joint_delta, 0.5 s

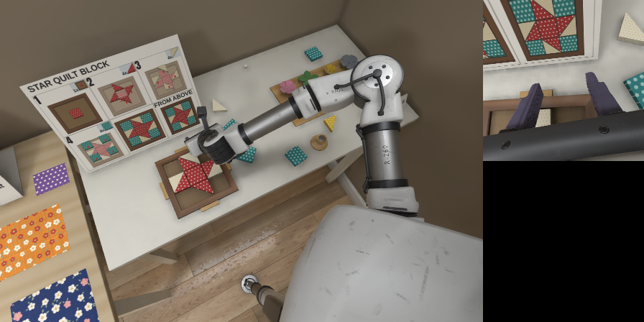R joints -15 108 -112 118 -131 60 98, 493 515 66, 41 53 -74, 80 -60 1, 58. Torso joints 613. Base. Camera 143 273 814, 38 10 -92, 32 -95 3

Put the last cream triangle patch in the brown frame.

R642483487426477256273500 B500500500
